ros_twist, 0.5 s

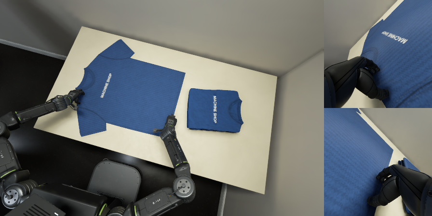R 589 -315 14, 0 0 -100, 100 -1 0, 52, tips 13 10 105, 17 73 106, 3 75 105, -10 73 102, -23 75 92. L 592 291 13, 1 0 -100, -100 0 -1, 54, tips 13 -7 105, 17 -73 105, 3 -75 105, -10 -73 102, -23 -73 92. Base. Camera 362 -300 1156, 26 4 -96, 26 -96 3

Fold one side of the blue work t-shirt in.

right_twist: {linear: {x: 0.001, y: -0.002, z: -0.001}, angular: {x: 0.00, y: 0.00, z: 0.00}}
right_gripper: {position: 0.021}
right_thumb: {thumb_x: -0.001, thumb_y: -0.002, thumb_z: 0.001}
right_index: {index_x: 0.000, index_y: -0.014, index_z: 0.000}
right_middle: {middle_x: 0.000, middle_y: -0.022, middle_z: 0.000}
right_ring: {ring_x: 0.000, ring_y: -0.028, ring_z: 0.000}
right_little: {little_x: 0.000, little_y: -0.030, little_z: 0.000}
left_twist: {linear: {x: 0.001, y: 0.000, z: -0.001}, angular: {x: 0.00, y: 0.00, z: 0.00}}
left_gripper: {position: 0.014}
left_thumb: {thumb_x: 0.000, thumb_y: -0.013, thumb_z: -0.002}
left_index: {index_x: 0.000, index_y: 0.022, index_z: -0.003}
left_middle: {middle_x: 0.000, middle_y: 0.025, middle_z: -0.002}
left_ring: {ring_x: 0.000, ring_y: 0.031, ring_z: 0.000}
left_little: {little_x: 0.000, little_y: 0.030, little_z: 0.000}
cmd_vel: {linear: {x: 0.000, y: 0.000}, angular: {z: 0.000}}
